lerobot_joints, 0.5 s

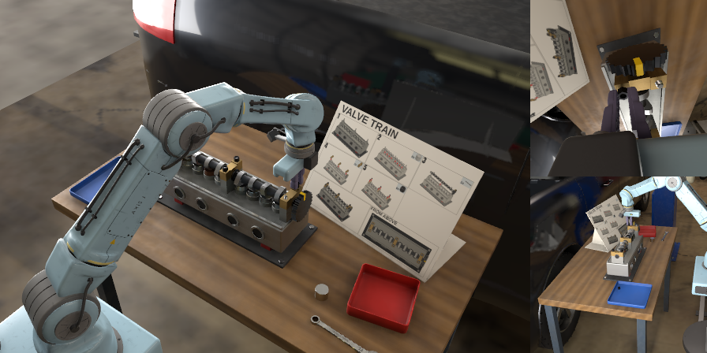R joints 19 39 4 77 -25 75 57, 629 -166 194, 0 -1 -100, -100 3 0, 12. Torso joints 493. Base. Camera -224 -666 1030, 63 44 -64, 57 -82 0
{"j1.pos": 18.8, "j2.pos": 39.0, "j3.pos": 4.5, "j4.pos": 77.5, "j5.pos": -24.5, "j6.pos": 74.7, "j7.pos": 57.2, "grip.pos": 17, "t1.pos": 492.7, "forward.pos": 0.0, "left.pos": 0.0, "turn_left.pos": 0.0}

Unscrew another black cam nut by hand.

{"j1.pos": 26.2, "j2.pos": 39.3, "j3.pos": 18.2, "j4.pos": 78.9, "j5.pos": -34.5, "j6.pos": 75.0, "j7.pos": 1.4, "grip.pos": 0, "t1.pos": 493.3, "forward.pos": 0.0, "left.pos": -0.1, "turn_left.pos": 0.0}
